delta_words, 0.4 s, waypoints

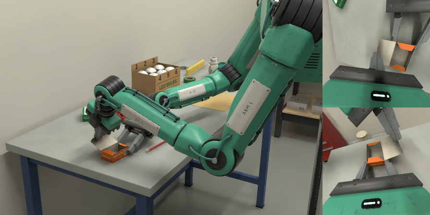R -121 612 1259, -52 50 -69, -79 1 61, 49. L -202 568 1256, -26 87 42, 70 47 -54, 0. Base. Camera 631, 0 35 94, 100 0 0

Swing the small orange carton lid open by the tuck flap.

R right 1 tipaway 0 close 5 L right 13 up 21 near 10 tipaway 0 open 30 B500500500
